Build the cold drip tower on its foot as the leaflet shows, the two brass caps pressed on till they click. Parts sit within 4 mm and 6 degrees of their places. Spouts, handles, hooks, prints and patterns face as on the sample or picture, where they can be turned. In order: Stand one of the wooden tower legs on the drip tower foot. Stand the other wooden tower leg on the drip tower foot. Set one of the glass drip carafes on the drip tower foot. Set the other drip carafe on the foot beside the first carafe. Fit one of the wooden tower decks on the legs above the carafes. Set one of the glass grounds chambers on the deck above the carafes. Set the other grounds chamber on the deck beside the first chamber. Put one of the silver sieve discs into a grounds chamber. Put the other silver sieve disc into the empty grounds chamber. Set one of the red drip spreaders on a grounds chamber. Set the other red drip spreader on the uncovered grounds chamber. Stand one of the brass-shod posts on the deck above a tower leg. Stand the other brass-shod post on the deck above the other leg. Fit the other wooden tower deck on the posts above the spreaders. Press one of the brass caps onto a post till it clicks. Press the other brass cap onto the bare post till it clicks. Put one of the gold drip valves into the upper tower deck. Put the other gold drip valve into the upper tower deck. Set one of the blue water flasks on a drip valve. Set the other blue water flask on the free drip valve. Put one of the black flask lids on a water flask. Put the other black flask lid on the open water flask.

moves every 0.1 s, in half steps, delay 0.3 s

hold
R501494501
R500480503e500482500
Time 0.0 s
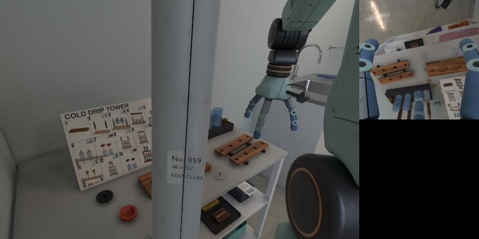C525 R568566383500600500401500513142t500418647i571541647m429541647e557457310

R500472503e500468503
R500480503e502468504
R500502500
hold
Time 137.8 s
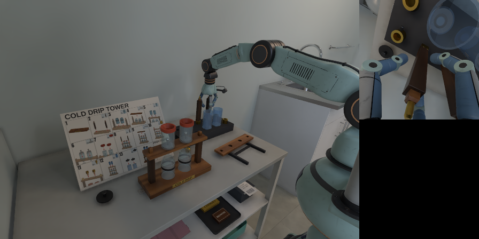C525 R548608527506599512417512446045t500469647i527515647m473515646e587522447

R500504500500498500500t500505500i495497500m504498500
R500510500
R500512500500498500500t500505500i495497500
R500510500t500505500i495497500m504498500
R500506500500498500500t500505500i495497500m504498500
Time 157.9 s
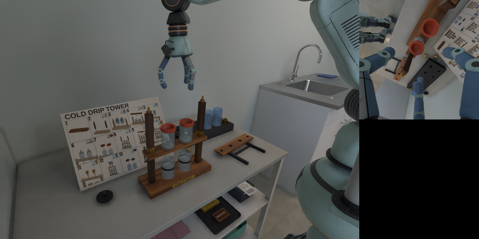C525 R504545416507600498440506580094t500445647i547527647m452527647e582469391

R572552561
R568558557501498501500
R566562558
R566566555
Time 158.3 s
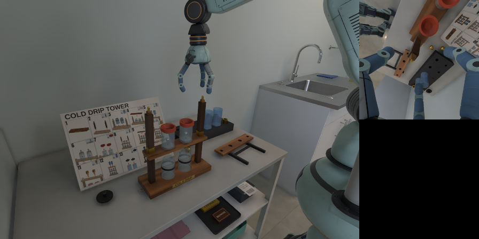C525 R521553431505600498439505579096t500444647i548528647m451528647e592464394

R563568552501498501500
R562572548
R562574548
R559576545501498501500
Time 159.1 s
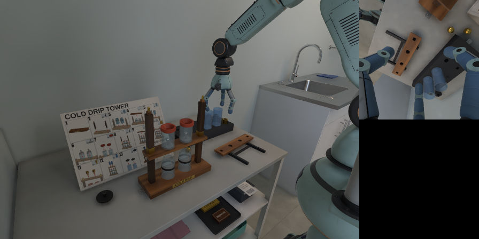C525 R549582454503600499437503578096t500444647i548528647m451528647e597467407

R550586537
R547588534501498501500
R546592533
R543588530
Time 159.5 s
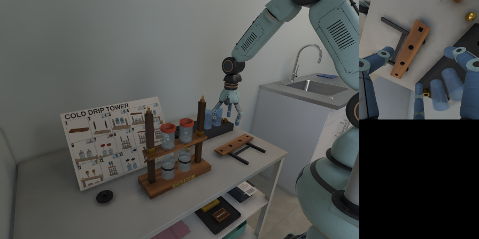C525 R563603464501600500437501577096t500444647i548528647m451528647e596476421

R539582526501498501500
R529566519
R517544511501500501500
R509524505
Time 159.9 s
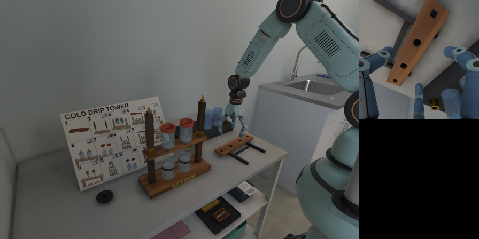C525 R571620470501600500436501577096t500444647i548528647m451528647e595485430

hold
hold
hold
R500500500
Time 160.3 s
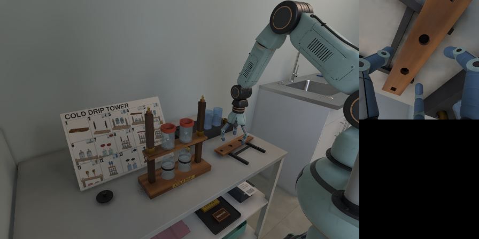C525 R576631473500600500436500576096t500444647i548528647m451528647e596492437

R500504500t500505500i496498500m504498500
R500514500
R500524500i496498500m504498500
R500528500t500503500i496498500m504498500
R500526500t500504500i496498500m504498500
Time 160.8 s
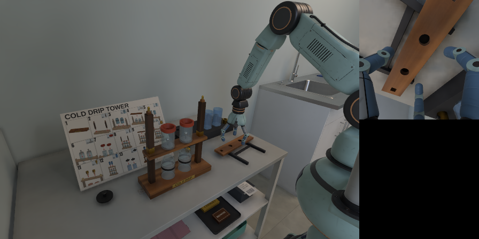C525 R576632473500600500436500576095t500445647i548528647m452528647e595492437

R499514501t500504500i496498500m504498500
R500504500t500504500i496497500m504498500
Rt500505500i496497500m504498500
Rt500505500i496497500m504497500
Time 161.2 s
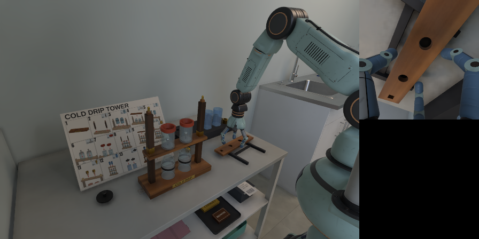C525 R576637473500600500436500576084t500450647i543525647m457525647e594496439

Rt500500499i496497500m504497500
Ri496497500m500499500
Ri496497500m499500500
Rt500504499i497498499m504498499
Rt500511499i492495498m511494498
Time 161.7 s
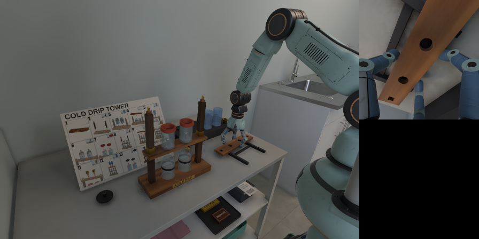C525 R576637473500600500436500576075t500453647i539523647m461523647e594497439

Rt500516498i486491496m517490496
R500496500t500516498i486490496m515489496
R500484500t500518497i487488496m512488497
R500466497i491488497m507488497
R494440489t500517497i494488498m505488498
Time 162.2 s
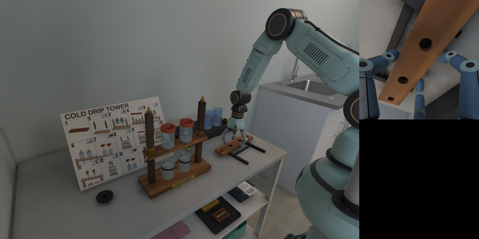C525 R576638473500600500436500576067t500454646i533522646m467522646e594497439

R488420475i495487498m505487498
R482412458
R476410444500502500500i490490496m511490496
R470416436
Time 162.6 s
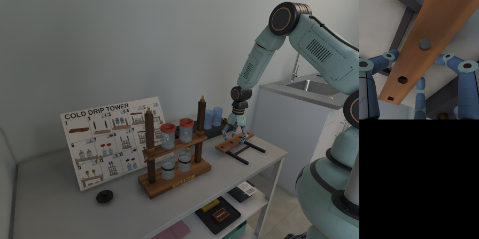C525 R575630472500600500436499577061t500454647i528520645m472520645e595491436

R469420431499502499500
R467422430497504500500m507491497
R465424427
R463426426i494490497m505489497
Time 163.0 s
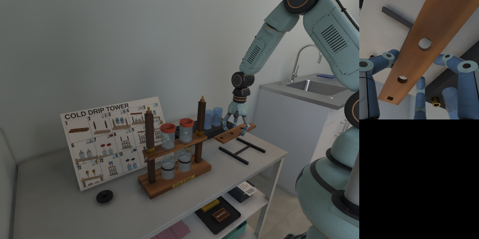C525 R570611461499600501436499577059t500454647i527521645m474520645e598476421

R460424426499502499500
R459424430i493490497m507490497
R458424432
R453424436499502501500
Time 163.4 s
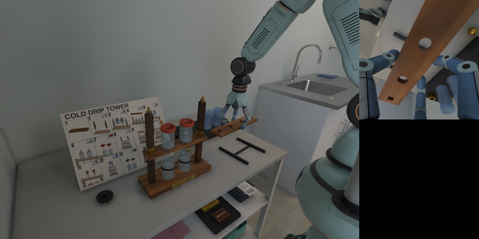C525 R563595445499600501437499578058t500454647i526520645m475520645e601464405

R446424440
R438424446497502500500
R430424455
R423428465499502501500
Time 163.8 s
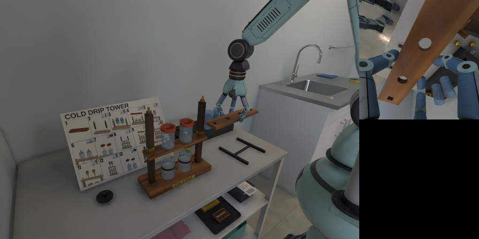C525 R554578430500600501439499579058t500454647i526520645m475520645e607458392

R416432472500502500500
R409440479499502499500
R402448484499502501500
R399462489499502501500
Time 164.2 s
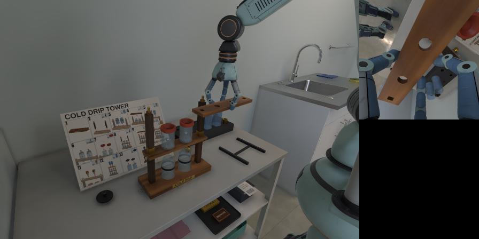C525 R539562420499600500440499580058t500454647i526520645m475520645e608456386

R398474491
R401496494500502500500
R414514495
R439520497500502503500
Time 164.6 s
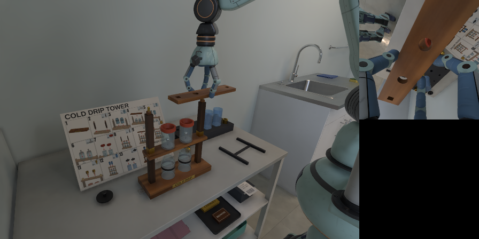C525 R519550416500600500441500581058t500454647i526520645m475520645e596460388

R466516498
R486508497
R494502500
hold
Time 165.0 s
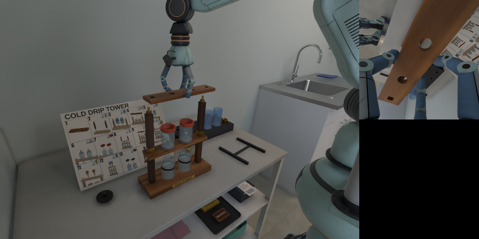C525 R501552415500600500442500582058t500454647i526520645m475520645e582469390

hold
hold
R501502499
R501510499499500499500
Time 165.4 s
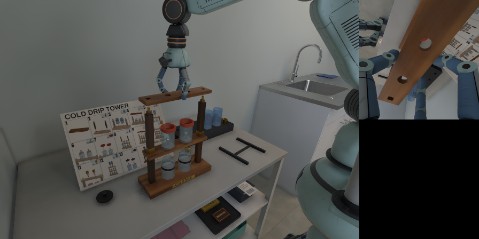C525 R498553415499600500442500582058t500454647i526520645m475520645e580470390

R500518500
R499522501
R500522500
R500524500500502500500
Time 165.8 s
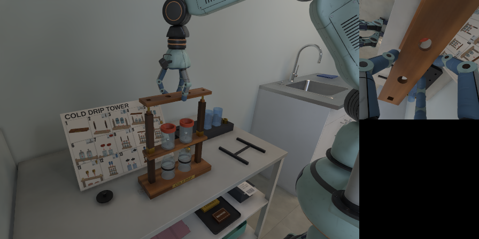C525 R499554414500600499442500582058t500454647i526520645m475520645e580471390

R501528501
R501526501
R500518500
R500510500
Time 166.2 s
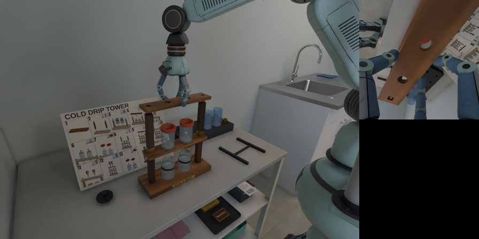C525 R499560415500600499443501582058t500454647i526520645m475520645e578472391

hold
hold
R500500500t500515497i494493498m505493498
R500498500t500506499i505499501m495499501
Rt500496500i516506502m483506502
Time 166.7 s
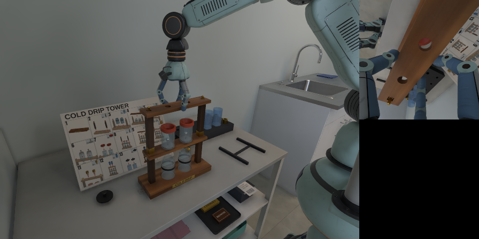C525 R499563415500600499443501582058t500454647i526520645m475520645e577473391

Rt500492500i520508501m480508501
Rt500491500i521507500m479508500
Rt500494500i512503500m489503500
Rt500498500i505500500m495500500
R500494500i500499500m500499500
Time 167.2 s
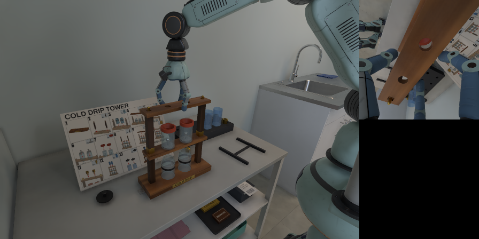C525 R499563415500600499443501582082t500449647i540526647m460526647e578473391

R500482500m501499500
R500468506t500511500i491495500m509495500
R500460520t500512500i489494500m511494500
R501462542i489494500m510494500
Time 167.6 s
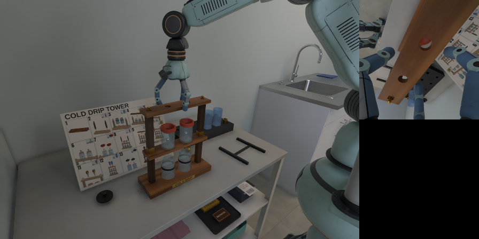C525 R499562415500600499443501582094t500445647i548527646m452528646e578472391

R501472571t500512500i489494500m510494500
R503488589499504501500t500512500i490494500m510494500
R503510598499508501500t500512500i490494500m510494500
R506532592499512501500t500503499i496498499m504497499
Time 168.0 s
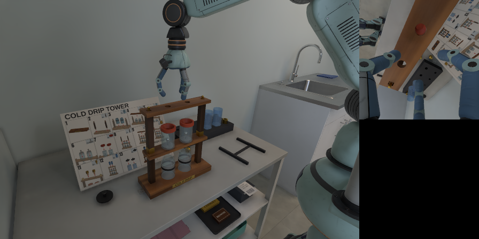C525 R499554421500600499443501582071t500456647i538522646m462522647e579472393

R512556583497514503500t500503500i498499500m502498500
R521570570497512503500t500504499i496498499m504498499
R534578557497512503500t500510498i490494497m510494497
R536586543497514503500t500501500i499499500m501500500
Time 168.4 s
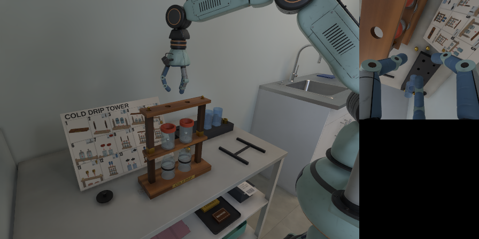C525 R500558441499600497449502586049t500468646i528516646m471516646e576478402

R536596532497514503500t500505499i494497499m506497499
R530600521497512503500t500496501i503502502m497502502
R524602515499512504500t500497501
R520602511499514504500
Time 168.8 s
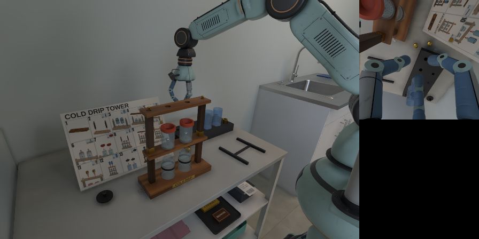C525 R507576453496600495458503590037t500473645i523513645m476513645e576482410

R517602508496514504500
R514604508496514504500
R513606507497514503500
R511602505497512503500
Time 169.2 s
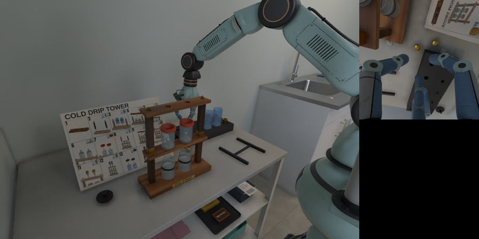C525 R512598456493600493467504594042t500471646i525515646m475515647e575488416

R510592504497510503500
R507574504499506501500
R506554503
R501532501501502501500
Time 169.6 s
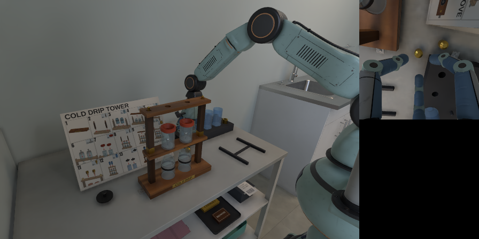C525 R514620457490599491476507597043t500470647i525515646m475515647e571499422

hold
R500502500
hold
hold
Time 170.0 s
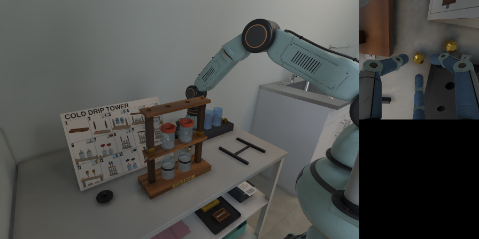C525 R515631458489599491478507597043t500470647i525515646m475515647e569506425

R500510500
R500522500t500505500i496498500m504498500
R500532500
R500534500t500505500i496498500m504497500
R500530500t500505500i496497500m504497500
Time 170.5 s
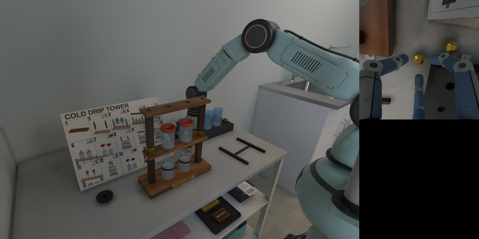C525 R515631458489599491478506597043t500470647i525515646m475515647e569507426

R500522500t500505500i496497500m504497500
Rt500505500i496497500m504498500
R500504500t500505500i496498500m505498500
Rt500499500i496498500m504498500
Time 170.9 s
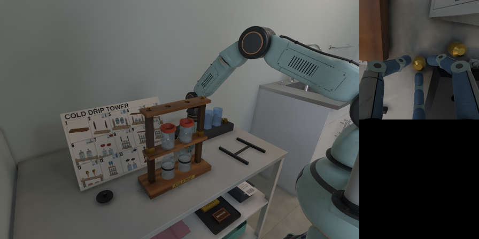C525 R515638458489599491478507597032t500476647i521512647m479512647e567512427

Rt500499500i499500500m505498500
Rt500507497i492495496m508496496
Rt500520491i478487486m522488486
R500498500t500529483i466481473m533481473
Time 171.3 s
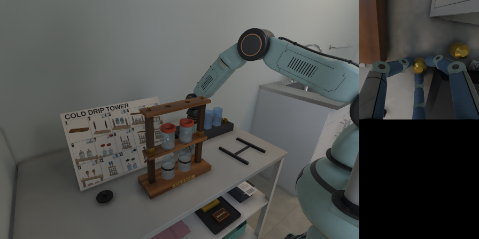C525 R515640458489599491478506597023t500480647i518510647m483510647e567513427

R500486500t500530481i464480470m534480470
R500470500500498500500
R500446500500492500500t500528482m533480471
R500424500500484500500i465481472
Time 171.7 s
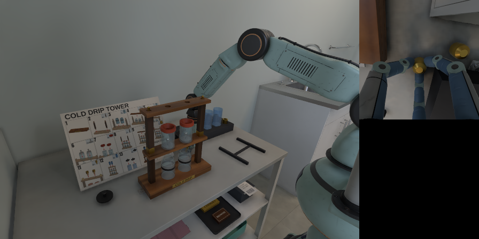C525 R515640458489599491478506597019t500483646i516509646m486509646e567513427

R501408499500476500500
R501400499499472499500
R500396497499470499500
R501396496500470500500
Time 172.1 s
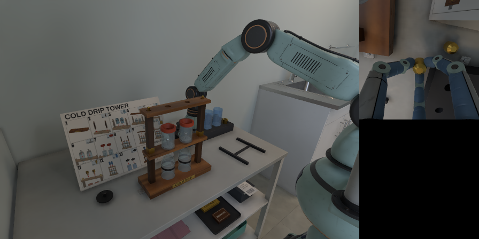C525 R515628458490599491472506596018t500484645i516509645m486509645e569505425

R504396493500470500500
R505398491499472499500
R508398489499472499500
R512398484500470500500
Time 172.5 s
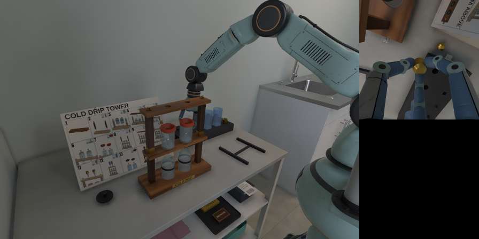C525 R515606457492599489452506587018t500484645i516509645m486509645e575492420

R515398484500470500500
R515400484499474499500
R515400478499482499500
R513406466499490499500
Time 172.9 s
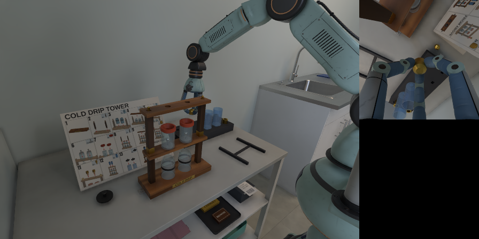C525 R517584455494599488434506575018t500484645i516509645m486509645e581481414

R514414447
R513426432
R511450425500500500500
R510470429
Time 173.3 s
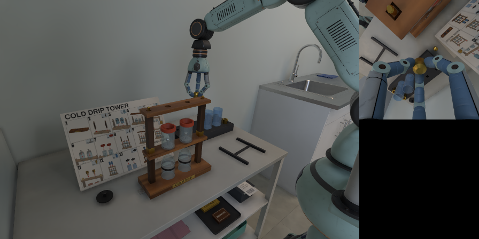C525 R521562449496599487424506564018t500484645i516509645m486509645e588472407

R507488446i464481472
R505500463
R502504483
hold
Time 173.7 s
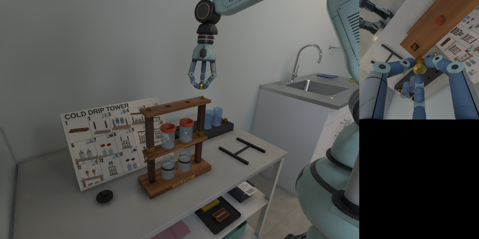C525 R523550434496599487423506564018t500484645i516509645m486509645e596464397

hold
hold
R500500500
R500504500503500500500
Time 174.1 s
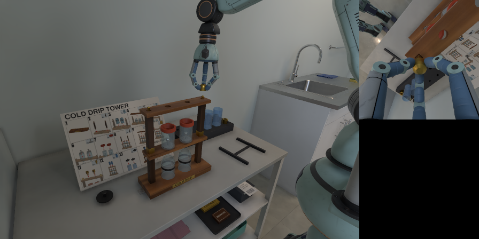C525 R524551429497599487423506564018t500484645i515509645m486509645e597462395

R501512499510500498500
R501518496513500498500
R500520497514500500500
R501522499511500500500
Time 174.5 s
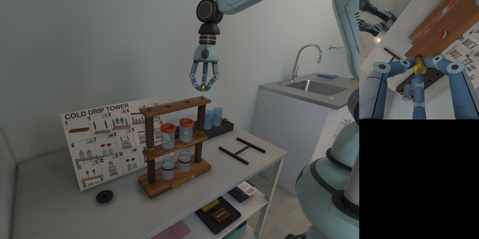C525 R524551429497599488423505564018t500484645i515509645m486509645e597462395

R501520499
R501520499
R500520500
R500520500
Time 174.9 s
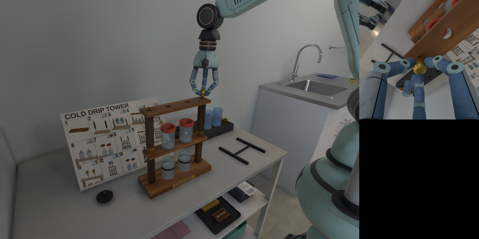C525 R525556429498600497424500564018t500484645i515509645m486509645e597461393

R500520500t500527483i464482471m534480471
R500528500m533480472
R500534500t500527483i466479472
R500534500
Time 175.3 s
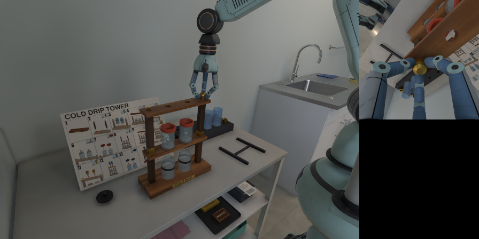C525 R525559429497600497424499564018t500484645i515510645m486509645e597462393

R500534500
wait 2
R500516500
R500502500500500500500t500521489i473483481m526484482
R500498500t500507496i490494495m510494495
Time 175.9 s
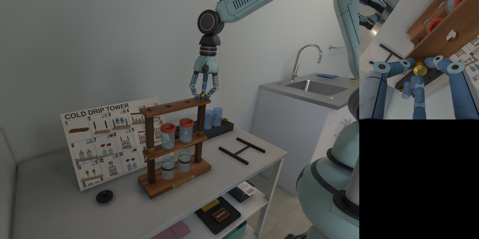C525 R525560429496600498424499565018t500485644i515510645m486510644e596462393

R500496500t500499500i500501500m500501500
Rt500497500i502502500m498501500
Rt500496500i503502500m497502500
R500498500t500493500i505503500m494502500
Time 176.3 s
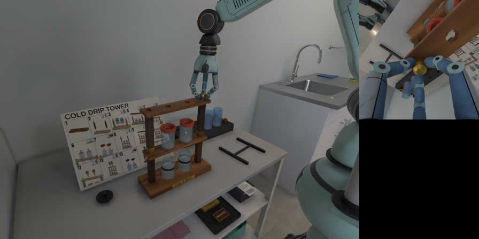C525 R525559429496600498424499565019t500484645i516510645m485510645e597462393

Rt500493501i505502501m493503501
Rm495502501
R500494500
R500480500
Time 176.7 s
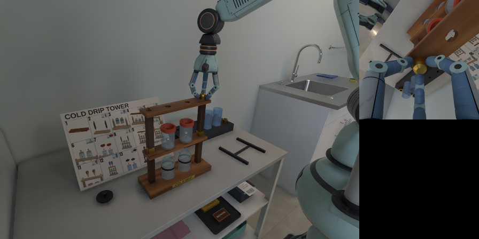C525 R525559429496600498424499565027t500479645i519512646m482512645e597461393

R499466501500498500500t500499501i501500500m499500500
R496456504500496500500
R490454513499490501500t500488500i510505500m490505500
R482462524497482503500t500477500i520511500m480511500
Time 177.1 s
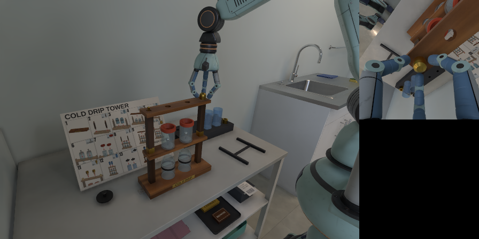C525 R525557429496600498424499565036t500474646i523514647m477514646e598461392

R471478536496476504500t500467500i529517500m471517500
R460494550496474504500t500474500i524514500m476514500
R455512559496472504500
R455534559496472504500
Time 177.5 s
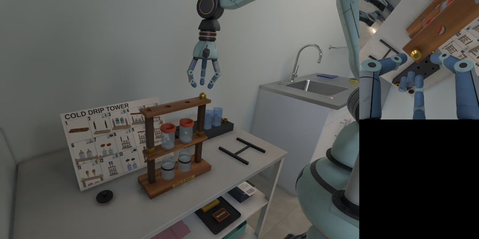C525 R522547431495600497419498558055t500463647i531517647m470518647e598461393

R457552556497472506500
R463566550499472504500
R468574545499472504500
R473580540497474506500
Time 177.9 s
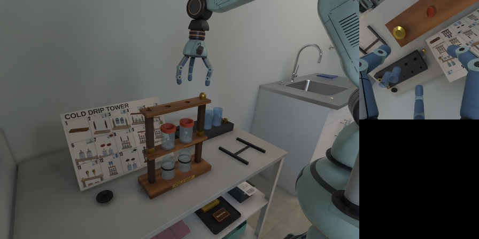C525 R513549443494599492408497540108t500438647i554531647m446531647e588469402

R475584534497474506500
R481586529497472506500
R486586520497472506500
R492592511497474506500
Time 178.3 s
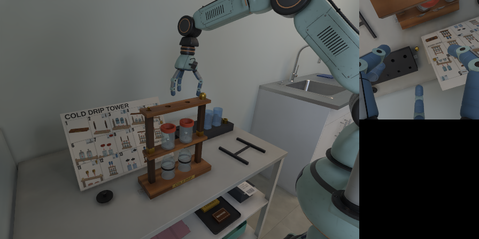C525 R506565453493599488402495520109t500437647i554531647m446531647e579481411

R496592504497478506500
R499594501499484504500
R500594500500492503500
R500594500
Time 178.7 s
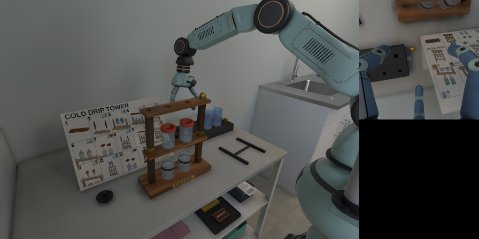C525 R502584458492598484400492500109t500437647i554531647m446531647e573493418

R500594500500500500500
R500594500
R501588499
R500576500
